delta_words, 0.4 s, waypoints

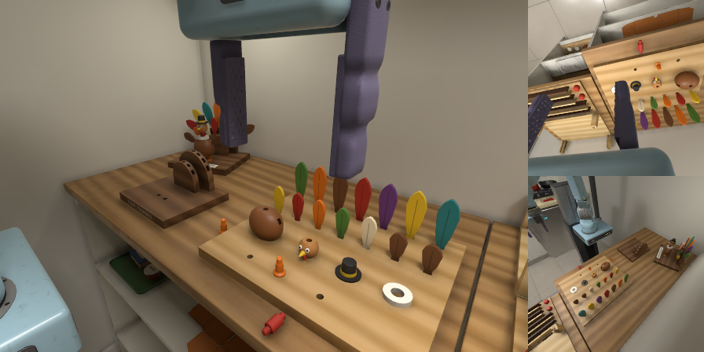R -17 41 185, 0 100 0, -73 0 68, 72. Base. Camera 363, -1 38 93, 100 1 0

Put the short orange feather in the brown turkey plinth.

R right 28 down 27 away 71 cw 16 close 39
